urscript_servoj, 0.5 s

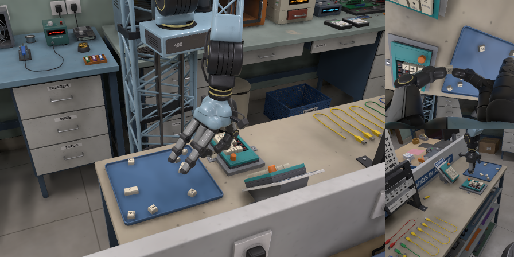R joints 3 40 -20 111 16 30 52, 651 -215 73, 2 -9 -100, 10 -99 9, 10, tips 0 -19 158, 30 120 161, 0 15 160, -30 116 164. Torso joints 563. Camera 1317 -691 686, -71 44 -55, 52 86 1
servoj([0.0468, 0.6897, -0.3413, 1.9351, 0.2838, 0.5181, 0.9158])
rq_move(238)
set_thumb([0.000, -0.019, 0.158])
set_index([0.030, 0.120, 0.161])
set_middle([0.000, 0.015, 0.160])
set_ring([-0.030, 0.116, 0.164])
set_torso([0.563])

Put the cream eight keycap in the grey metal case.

servoj([-0.1949, 0.6657, -0.4124, 2.0746, 0.3679, 0.4720, 1.2281])
rq_move(255)
set_thumb([0.000, -0.017, 0.157])
set_middle([0.000, 0.012, 0.159])
set_ring([-0.030, 0.117, 0.164])
